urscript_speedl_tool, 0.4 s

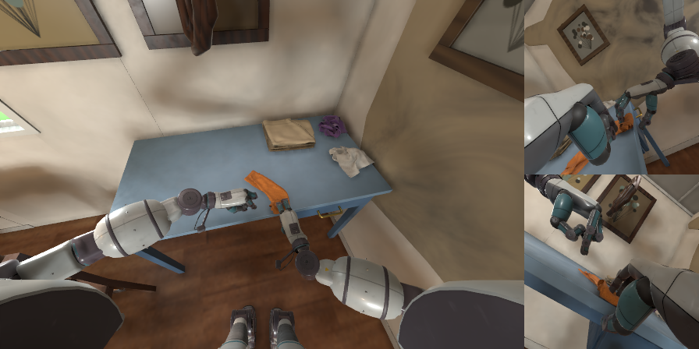R 87 738 354, -15 69 71, -14 -72 67, 50, tips 22 24 153, 30 94 155, 5 94 154. L -39 668 352, 56 81 17, -77 59 -24, 0, tips 30 -54 100, 26 -59 153, 8 -55 93. Base. Head 0 52. Camera 1542, 0 79 61, 100 0 0

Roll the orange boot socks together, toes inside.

speedl(in_tool([0.000, -0.008, -0.006, -0.05, 0.00, 0.00]), a=5) # right
rq_move(162) # right
set_thumb([0.000, 0.007, 0.000]) # right
set_index([0.000, -0.011, 0.000]) # right
set_middle([0.000, -0.009, 0.002]) # right
speedl(in_tool([0.000, 0.000, 0.000, 0.00, 0.00, 0.00]), a=5) # left
rq_move(255) # left
set_thumb([0.000, 0.000, 0.000]) # left
set_index([0.000, 0.000, 0.000]) # left
set_middle([0.000, 0.000, 0.000]) # left
set_base([0.000, 0.000, 0.000])
set_head([0.00, 0.00])
